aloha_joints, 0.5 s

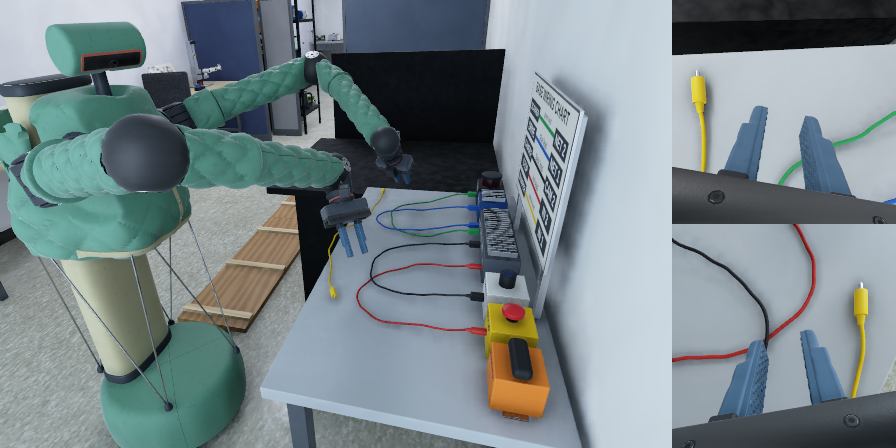R joints 109 28 -116 109 -109 93 132, 786 -117 76, 38 -48 -79, -79 -62 0, 28. L joints 112 43 -124 101 -108 92 129, 840 362 80, 20 58 -79, 95 -32 1, 28. Torso joints 529. Base. Camera 979 -941 586, -25 85 -46, 96 26 -4
[1.962, 0.743, -2.161, 1.768, -1.892, 1.599, 2.245, 0.25, 1.898, 0.480, -2.027, 1.900, -1.895, 1.624, 2.311, 0.25, 0.529, 0.000, 0.000, 0.000]

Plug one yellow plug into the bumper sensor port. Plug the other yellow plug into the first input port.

[1.950, 0.803, -2.164, 1.844, -1.788, 1.743, 2.530, 0.25, 1.899, 0.548, -2.053, 1.980, -1.821, 1.719, 2.525, 0.25, 0.528, 0.000, 0.000, 0.000]
